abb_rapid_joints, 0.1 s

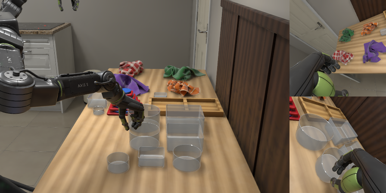R joints -30 80 15 119 58 -47 29, 406 -397 92, 1 1 -100, 100 9 1, 14, tips 15 32 124, 23 61 126, 6 61 126, -10 40 66, -22 38 60. L joints 118 75 -69 107 91 -102 32, 399 370 445, 0 0 -100, -100 0 0, 55, tips 15 -12 124, 21 -82 126, 4 -82 125, -12 -83 122, -27 -84 109. Torso joints 429. Base. Camera 7 -1290 591, 42 83 -37, 89 -45 0
T_ROB_R: MoveAbsJ [-29.6,80.1,15.1,119.0,57.7,-46.9,29.4], vmax, fine, tool0;
T_ROB_R: g_MoveTo 13.9;
T_ROB_R: Set_thumb [15.2,32.2,124.3];
T_ROB_R: Set_index [23.4,61.1,125.5];
T_ROB_R: Set_middle [6.5,61.0,125.5];
T_ROB_R: Set_ring [-9.8,40.4,66.0];
T_ROB_R: Set_little [-21.6,38.4,59.7];
T_ROB_L: MoveAbsJ [117.6,74.8,-69.5,107.1,91.1,-101.7,31.9], vmax, fine, tool0;
T_ROB_L: g_MoveTo 54.9;
T_ROB_L: Set_thumb [15.0,-11.9,124.1];
T_ROB_L: Set_index [21.0,-81.9,125.7];
T_ROB_L: Set_middle [4.1,-81.7,125.4];
T_ROB_L: Set_ring [-12.4,-82.7,121.6];
T_ROB_L: Set_little [-27.4,-84.3,109.2];
Set_torso [429.2];
Set_base [0.0,0.0,0.0];

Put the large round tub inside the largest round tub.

T_ROB_R: MoveAbsJ [-30.0,79.7,15.9,119.1,57.9,-47.3,28.9], vmax, fine, tool0;
T_ROB_R: g_MoveTo 14.0;
T_ROB_R: Set_thumb [15.3,32.2,124.3];
T_ROB_R: Set_index [23.9,61.9,125.6];
T_ROB_R: Set_middle [6.5,60.9,125.4];
T_ROB_R: Set_ring [-9.9,40.7,66.1];
T_ROB_R: Set_little [-21.4,38.4,59.7];
T_ROB_L: MoveAbsJ [117.7,74.8,-69.4,107.0,91.1,-101.9,31.9], vmax, fine, tool0;
T_ROB_L: Set_thumb [15.1,-11.6,124.2];
T_ROB_L: Set_index [20.9,-82.1,125.7];
T_ROB_L: Set_middle [4.1,-81.5,125.4];
T_ROB_L: Set_ring [-12.4,-82.5,121.6];
T_ROB_L: Set_little [-28.0,-85.0,109.4];
